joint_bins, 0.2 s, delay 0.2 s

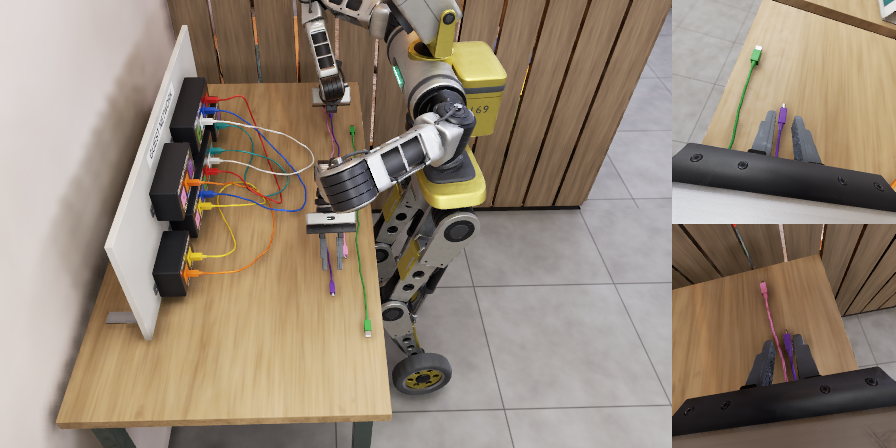R joints 98 46 -137 139 -111 104 11, 233 -332 58, -6 -71 -70, -100 7 1, 26. L joints 101 40 -135 129 -111 101 -2, 306 315 58, 5 71 -70, 100 -8 0, 23. Torso joints 440. Base. Camera 403 1137 1039, -9 -69 -72, -99 13 0

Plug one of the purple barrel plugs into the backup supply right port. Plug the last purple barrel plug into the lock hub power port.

122 128 124 123 120 123 128 60 117 133 130 122 116 127 124 53 128 128 128 128
